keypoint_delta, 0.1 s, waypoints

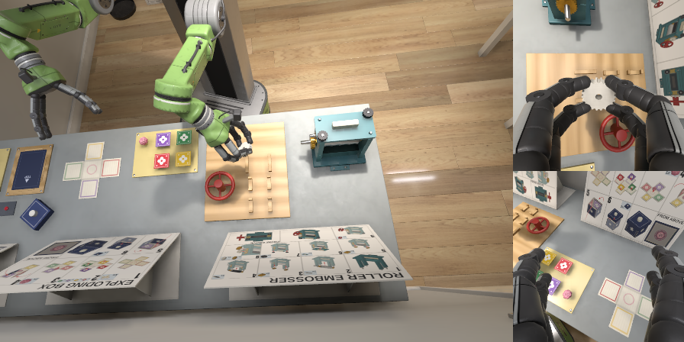R -583 652 397, 36 62 -70, -87 -5 -49, 126, tips 18 -74 147, 18 74 147, -18 74 147, -18 -74 147. L -124 755 341, 49 86 -15, -5 -14 -99, 16, tips 21 15 144, 18 -17 145, -18 -17 145, -18 18 145. Base. Camera 918, -11 94 34, 99 12 0

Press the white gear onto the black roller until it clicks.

R500500501501499500501499500r500500500 L514516505553465530550459499t497474486i501542473m501542473r501457471 B500500500
